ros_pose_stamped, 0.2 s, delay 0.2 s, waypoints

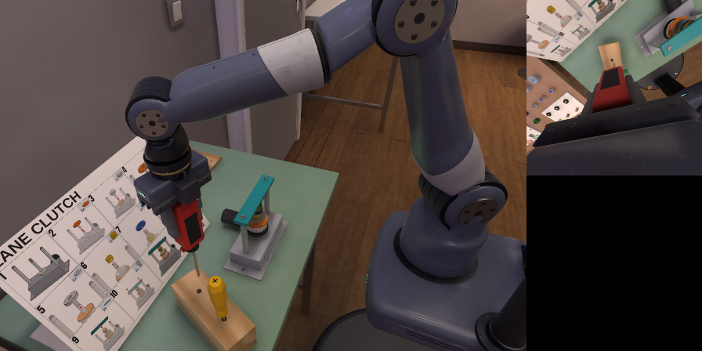R 492 242 1070, -1 -1 -100, -32 -95 1, 42. Base. Camera 181 584 1533, 32 -70 -64, -92 -40 -3
pose: {position: {x: 0.4918, y: 0.2421, z: 1.0697}, orientation: {x: 0.986, y: -0.164, z: -0.005, w: 0.004}}
gripper: {position: 0.0418}
base: {forward: 0.0000, left: 0.0000, turn_left: 0.000}

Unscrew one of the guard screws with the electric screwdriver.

pose: {position: {x: 0.4841, y: 0.2120, z: 1.1078}, orientation: {x: 0.994, y: -0.108, z: -0.005, w: 0.004}}
gripper: {position: 0.0325}
base: {forward: 0.0002, left: 0.0007, turn_left: -0.001}
